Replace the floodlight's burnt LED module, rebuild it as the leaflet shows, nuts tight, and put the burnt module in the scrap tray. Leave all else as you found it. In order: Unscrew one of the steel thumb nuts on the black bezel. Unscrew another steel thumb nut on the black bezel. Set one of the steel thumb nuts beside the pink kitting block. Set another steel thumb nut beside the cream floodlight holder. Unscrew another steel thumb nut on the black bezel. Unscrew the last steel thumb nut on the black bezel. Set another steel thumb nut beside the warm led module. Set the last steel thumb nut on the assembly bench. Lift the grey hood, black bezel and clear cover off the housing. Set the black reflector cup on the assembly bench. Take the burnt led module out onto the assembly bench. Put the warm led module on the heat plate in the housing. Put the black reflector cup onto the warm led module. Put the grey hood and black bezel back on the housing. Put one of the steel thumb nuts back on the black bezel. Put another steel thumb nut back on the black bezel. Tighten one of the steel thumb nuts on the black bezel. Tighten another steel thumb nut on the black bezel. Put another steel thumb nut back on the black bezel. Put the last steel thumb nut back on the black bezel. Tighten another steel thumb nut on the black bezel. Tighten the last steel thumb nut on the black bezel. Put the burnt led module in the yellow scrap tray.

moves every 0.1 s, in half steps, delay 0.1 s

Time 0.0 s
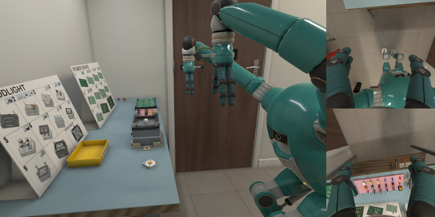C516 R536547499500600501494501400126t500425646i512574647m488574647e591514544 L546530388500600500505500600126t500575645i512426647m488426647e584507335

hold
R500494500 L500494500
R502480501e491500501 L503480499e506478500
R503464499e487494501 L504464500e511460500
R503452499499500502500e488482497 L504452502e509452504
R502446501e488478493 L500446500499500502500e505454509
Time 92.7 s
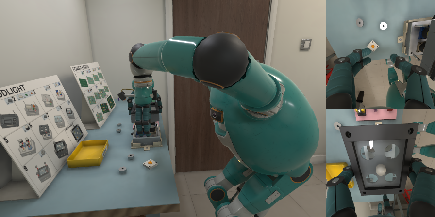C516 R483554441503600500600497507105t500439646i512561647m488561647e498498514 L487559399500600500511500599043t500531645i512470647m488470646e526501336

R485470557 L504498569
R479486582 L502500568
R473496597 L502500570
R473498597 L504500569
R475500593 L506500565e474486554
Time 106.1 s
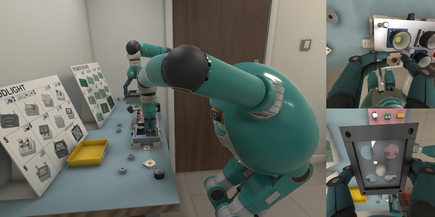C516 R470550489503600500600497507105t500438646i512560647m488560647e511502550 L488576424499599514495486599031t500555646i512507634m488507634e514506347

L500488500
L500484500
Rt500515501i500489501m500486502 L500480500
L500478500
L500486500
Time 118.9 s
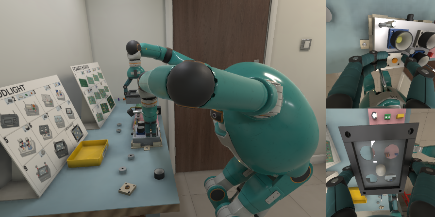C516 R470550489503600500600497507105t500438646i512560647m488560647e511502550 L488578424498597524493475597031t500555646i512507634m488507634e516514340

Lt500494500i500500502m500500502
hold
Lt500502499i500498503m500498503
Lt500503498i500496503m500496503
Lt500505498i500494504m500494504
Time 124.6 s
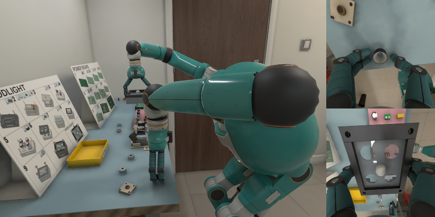C516 R470550489503600500600497507105t500438646i512560647m488560647e511502550 L497585372500600500511500599041t500529646i512471647m488471647e546515317

Lt500493498i500506499m500506499
Lt500493498i500506498m500506498
Lm500506499
hold
Lm500503500
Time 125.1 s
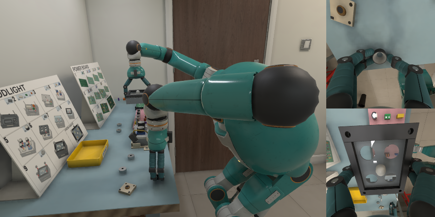C516 R470550489503600500600497507105t500438646i512560647m488560647e511502550 L497585372500600500511500599024t500520644i512478646m488479646e546515317

L500498500t500496499i500504499m500504499
L500494500
L500488500
L499476502
L500462506
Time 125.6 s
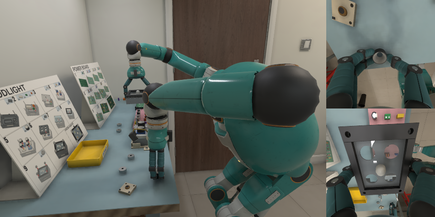C516 R470550489503600500600497507105t500438646i512560647m488560647e511502550 L497583372500600500511500599024t500520644i512479646m488480646e546515317

L498448516i500503500
L497438529
L494434547e466474525
L489436563e451472536
L488448577e440472547
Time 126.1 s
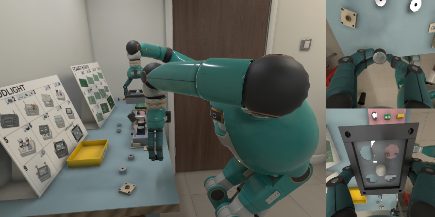C516 R470550489503600500600497507105t500438646i512560647m488560647e511502550 L496567381499600500511500599024t500520644i512478646m488480646e540509322

L488460586
L488472592
L487480596501498498500
L486488598e437478576
L486494598500500500500
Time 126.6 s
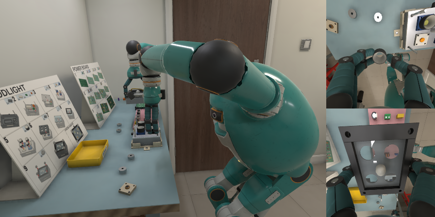C516 R470550489503600500600497507105t500438646i512560647m488560647e511502550 L492558405500600500510500599024t500520644i512479646m488480646e521503340

L487502596
L489512591
L489524573
L492534557
L495538533
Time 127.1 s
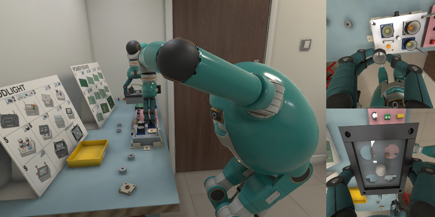C516 R470550489503600500600497507105t500438646i512560647m488560647e511502550 L489562429500600499511501599024t500520644i512479646m488480646e509504358

L498536514
L500528504
L502518501
L500508500e503494497
Le503494499
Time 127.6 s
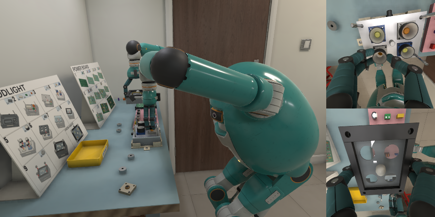C516 R470550489503600500600497507105t500438646i512560647m488560647e511502550 L489569432500600500511500599024t500520644i512479646m488480646e507506360

hold
hold
L502506501499500502500
L504512502498500504500
L504512502
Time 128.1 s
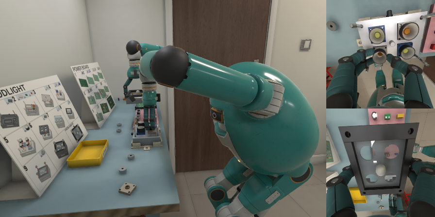C516 R470550489503600500600497507105t500438646i512560647m488560647e511502550 L489570432499600499511501599024t500520644i512479646m488480646e507506360

L502510501
L500506500
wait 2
Lt500498500i500502500m500502500
Lt500501500i500501500m500501500
Lt500502500i500498500m500498500
Lt500503500i500497500m500497500
Lt500504500i500495500m500495500
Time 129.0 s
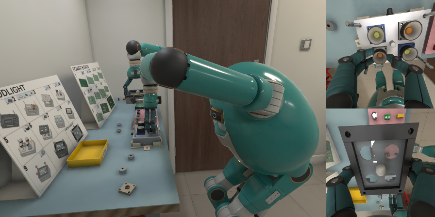C516 R470550489503600500600497507105t500438646i512560647m488560647e511502550 L489572432498600499511501599027t500522645i512477646m488478646e507507360

Lt500505500i500494500m500495500
Lt500505500i500496500m500496500
Lm500497500
Lt500502501
hold
R502498490 L500490500
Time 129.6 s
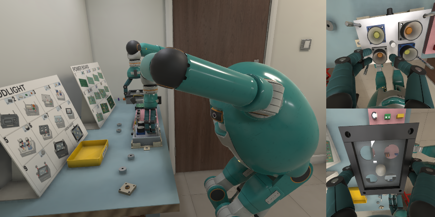C516 R470550489503600500600497507105t500438646i512560647m488560647e511502550 L489572432498600499511501599038t500528645i512472646m488473646e507507360

R506498474 L500474500500498500500
R512496455 L499460493500484500500
R519496437 L499452480500464500500
R522498425 L497454454502444501500
R523498418 L497464423503426499500e545474438
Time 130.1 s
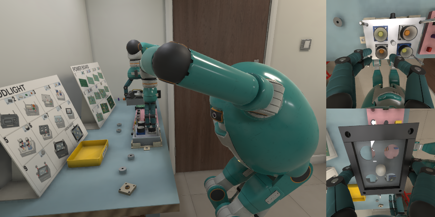C516 R473550478503600500600497507105t500438646i512560647m488560647e506500541 L489563429498600499492501600039t500529646i512472646m488473646e511502356

R521498418 L495480401501416498500
R522498420 L494490394501410498500
R522498420e485484437 L493498391501408498500
R522498420 L494500389499408497500
R522498420 L495500396498416499500
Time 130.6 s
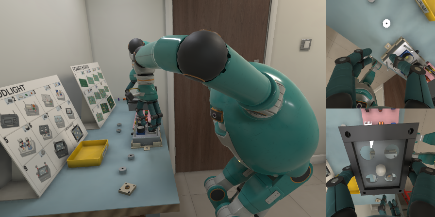C516 R479550455503600500600497507105t500438646i512560647m488560647e501497524 L487559402500600500422499562039t500529646i512472646m488473646e527501335

R520502426 L495500412498426499500
R516506440 L496500431500442500500
R511514463 L496500453500460500500e527500481
R506514481 L498500473498476499500
L499498491
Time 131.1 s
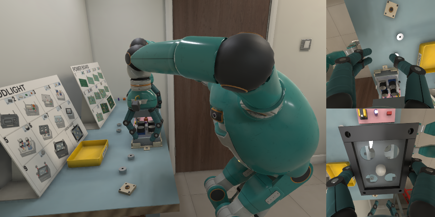C516 R483553440503600501600497507105t500438646i512560647m488560647e498497512 L486559382500600500401500511039t500529646i512472646m488473646e536503327

hold
hold
hold
L500500500t500503501i500497501m500497501
Lt500514503i500486503m500486503
Lt500529504i500473504m500473504
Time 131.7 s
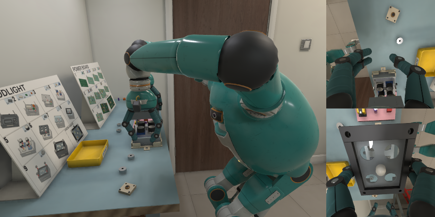C516 R483553439503600500600497507105t500438646i512560647m488560647e498498513 L486559382500600500400500509046t500532647i512469648m488469647e536503327

Lt500539500i500461500m500462501
Lt500531498m500465497
Lt500520496i500478496
Lt500510497
hold
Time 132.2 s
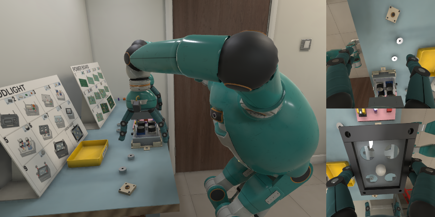C516 R483553439503600500600497507105t500438646i512560647m488560647e498498513 L486559382500600500400500509126t500573646i512428647m488427647e536503327

hold
R500512500 Lt500492500i500508500m500508500
R500526500 Lt500488500i500511500m500512500
R500530500 Lt500488500i500511500m500512500
R500526500 Lt500491499i500510499m500511499
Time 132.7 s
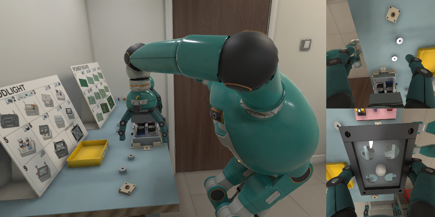C516 R483558440503600500600497507105t500438646i512560647m488560647e497500513 L486559382500600500400500509109t500564646i512437647m488437647e536503327

R500520500 Lt500493499i500510499m500511499
R500514500 Lt500495500i500510500m500511500
R500510500 Lt500494500i500511500m500513500
R501508498 Lt500493500i500512497m500513495
R501504498 Lt500492500i500511495m500512492
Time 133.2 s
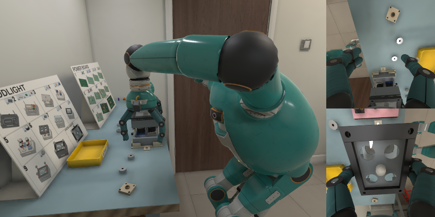C516 R483562439503600500600497507105t500438646i512560647m488560647e496502513 L486559382500600500400500509083t500554646i512453646m488455646e536503327

R500500500 Lt500492500i500512488m500514485
Lt500492498i500513486m500512488
Lt500491495i500511489m500511492
Lt500491491i500510494m500503497
Lt500490487i500503498m500505499
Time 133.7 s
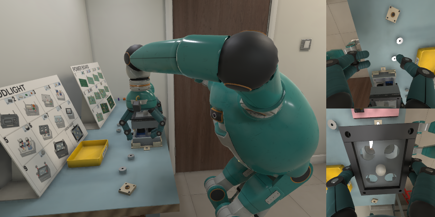C516 R483563439503600500600497507105t500438646i512560647m488560647e496502513 L486559382500600500400500509052t500541641i512471631m488472631e536503327

Lt500489489i500504500
Lt500490492m500503500
Lt500492497
Lt500500502i500501500
R500500500 L498500499500498500500t500504503i500503499m500503499
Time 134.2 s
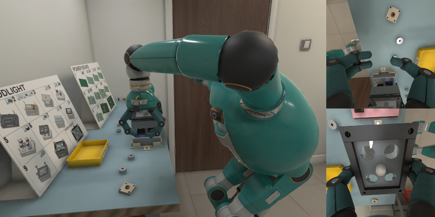C516 R483563439503600500600497507105t500438646i512560647m488560647e496502513 L486559382500600500400500509036t500528630i512475631m488475630e536503327

R500514500 L482502497500486500500t500500499i500501499m500501500
R500528500 L459506494500468500500t500496498m500500501
R500528500 L437522491500446500500m500499501
R500522500 L425540489500430500500i500499500m500499500
R498516499 L437562491500426500500
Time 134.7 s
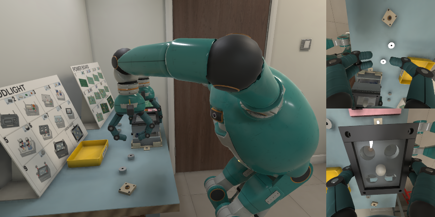C516 R483568439503600500600497507105t500438646i512560647m488560647e495505513 L474563380501600500404501472033t500527630i512476630m488476631e530504331

R500514500 L455576493499430502500i500500501e472516516
R500514500 L478566495499446502500
R500514500 L494542500499464502500
R500510500 L500522500500482500500
L500506500
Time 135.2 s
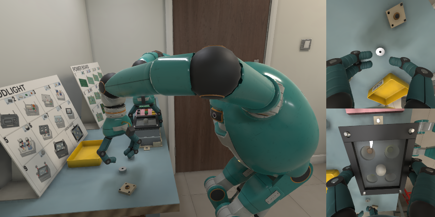C516 R483572439503600500600497507105t500438646i512560647m488560647e494506513 L467578379500600500425500434033t500526630i512476631m488476630e525508333

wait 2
R500502500t500507501i500495501m500493501
Rt500499500i500500501m500500501
Rt500499500i500502500m500502500
Rt500498500i500503500m500503500
Rt500497500i500503500m500503500
Rt500495500i500505500m500505500
Rm500503500
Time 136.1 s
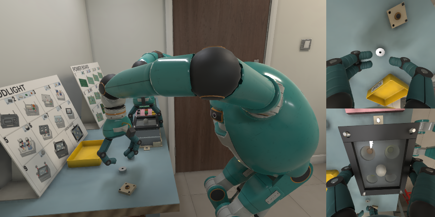C516 R483573439503600500600497507114t500434646i512565647m488565648e494507513 L467578379500600500425500434033t500526630i512476631m488476630e525508333

Rm500502499
hold
hold
R500486500
R500462500m500501500e509476499
R500448500
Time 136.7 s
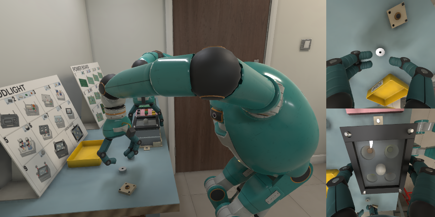C516 R483569439503600500600497507119t500431646i512568647m488567647e495504513 L467578379500600500425500434033t500526630i512476631m488476630e525508333

R502450501
R502464501
R500484500
hold
hold
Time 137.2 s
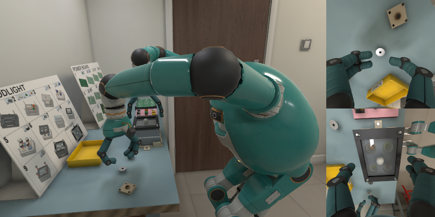C516 R483561439503600500600497507120t500431646i512568647m488568647e497501513 L467578379500600500425500434033t500526630i512476631m488476630e525508333

R500500500
R499500502500498500500t500504500i500496500m500496500
R492500510500490500500t500512500i500488500m500488500
R482500518500478500500m500488500
R471500529500464500500t500509500i500489500m500489500
R463500539497450501500t500505500i500488500m500488500
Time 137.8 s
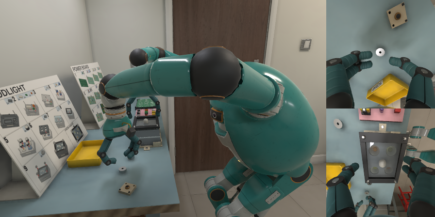C516 R479561443503600501597497523096t500443646i512556647m488556647e496502516 L467578379500600500425500434033t500526630i512476631m488476630e525508333

R452500549497438501500t500504500i500488500m500488500
R443500561499428502500t500505500i500488497m500488497
R439500564499422502500t500507500i500488491m500488491
R439502566499418502500t500508500i500487485m500487485e505514536
R439504564499416502500t500509497i500489487m500489487
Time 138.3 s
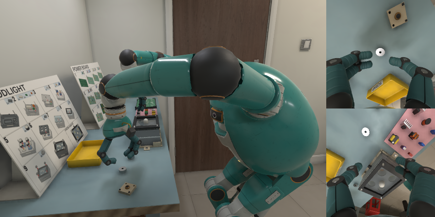C516 R464561459502600500561499579068t500451646i512536639m488536639e496508526 L467578379500600500425500434033t500526630i512476631m488476630e525508333

R439508566499418502500t500509493i500490492m500490492
R437514565499418502500t500509490i500495497m500495497
R440524562499418502500t500512486
R448536554499420502500t500511489i500496499m500496499
R455546546499424502500t500509494i500497500m500497500
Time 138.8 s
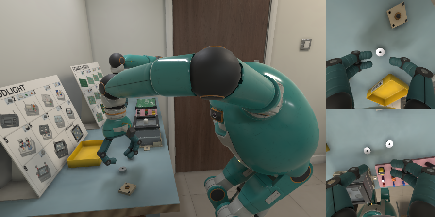C516 R448567476501600500490501599042t500468632i512527631m488527631e496515532 L467578379500600500425500434033t500526630i512476631m488476630e525508333

R470550531501434503500t500506498
R482548517501448503500t500495505i500499500m500499500
R493538508499462502500t500499502i500496499m500496499
R497526503499476502500t500503499i500499500m500499500
R498512499499488502500
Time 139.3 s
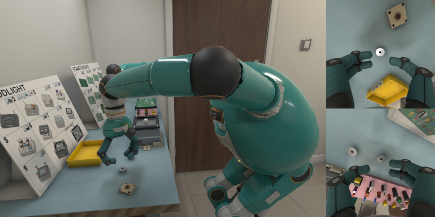C516 R443578481500600500448500586036t500470632i512523630m488523630e496522535 L467578379500600500425500434033t500526630i512476631m488476630e525508333

Ri500501500m500501500
Ri500501500m500501500
hold
R502502501 L500502500
R502516501 L500516500
R500534500e499508502 L500534500
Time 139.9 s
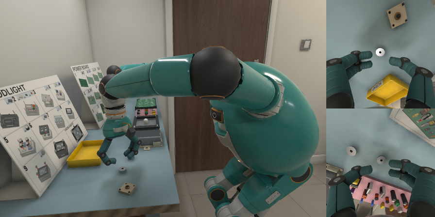C516 R444580481500600499447500585032t500475629i512524630m488524631e496523535 L467579379500600500425500434033t500526630i512476631m488476630e525508333

R498546499 L500544500
R500546500 L500546500
R501536503 L500536500
R499526502 L500522500
L500510500
